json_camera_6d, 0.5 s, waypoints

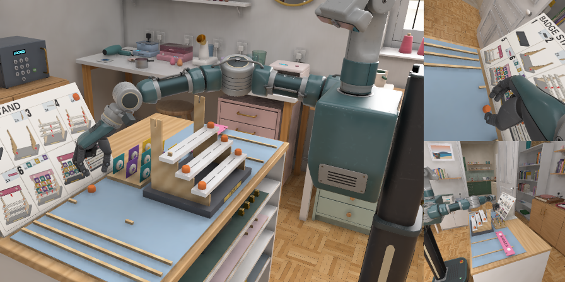R -324 78 1119, -2 91 41, -92 13 -36, 31, tips 15 24 125, 24 69 125, 7 70 125, -10 40 66, -21 40 59. Base. Camera 624, 4 -91 -40
{"arm": {"position": [-0.324, 0.078, 1.119], "rotation": [0.382, 0.383, -0.841, -0.924, 0.135, -0.359], "gripper": 0.031, "thumb": [0.015, 0.024, 0.125], "index": [0.024, 0.069, 0.125], "middle": [0.007, 0.070, 0.125], "ring": [-0.010, 0.040, 0.066], "little": [-0.021, 0.040, 0.059]}, "base": [0.000, 0.000, 0.000]}

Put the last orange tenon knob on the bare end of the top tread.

{"arm": {"position": [-0.343, 0.111, 1.146], "rotation": [0.300, 0.394, -0.869, -0.953, 0.093, -0.287], "gripper": 0.032, "thumb": [0.015, 0.024, 0.125], "index": [0.024, 0.070, 0.125], "middle": [0.007, 0.070, 0.125], "ring": [-0.010, 0.040, 0.066], "little": [-0.021, 0.040, 0.059]}, "base": [0.000, 0.000, 0.000]}
